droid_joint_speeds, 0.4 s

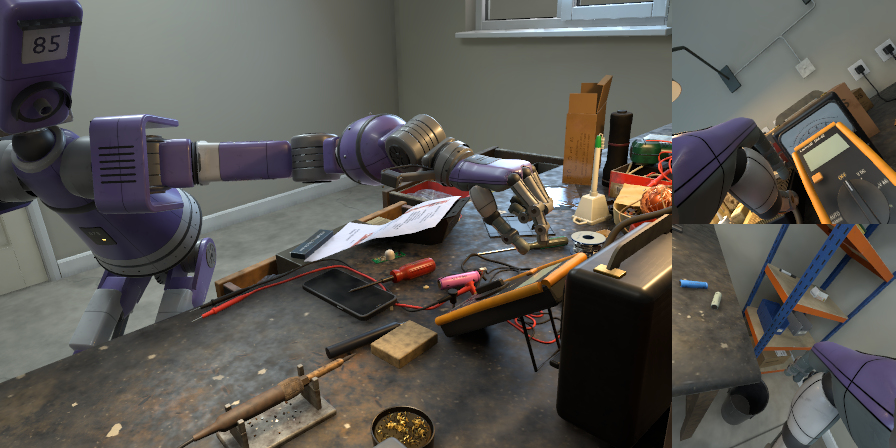R joints 138 21 -75 113 -114 103 -95, 521 16 104, 0 0 -100, 100 0 0, 96, tips 15 -12 123, 21 106 124, 4 106 125, -13 107 122. L joints -33 67 92 75 58 -34 21, 357 837 122, 37 46 -81, -50 -64 -59, 7, tips 15 -31 124, 15 -63 125, 7 -44 75, -10 -40 66. Torso joints 191. Camera 1017 722 421, -91 -19 -37, -16 98 -9

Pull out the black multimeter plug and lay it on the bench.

[0.00, 0.00, 0.00, 0.00, 0.00, 0.00, 0.00, 0.00, 0.000, 0.000, 0.000, 0.000, 0.000, 0.000, 0.000, 0.000, 0.000, 0.000, 0.000, 0.000, -0.02, 0.03, -0.05, -0.07, 0.03, 0.07, -0.01, 0.84, 0.000, 0.017, 0.000, -0.002, -0.017, 0.000, 0.000, 0.000, 0.000, 0.000, 0.000, 0.000, 0.001]
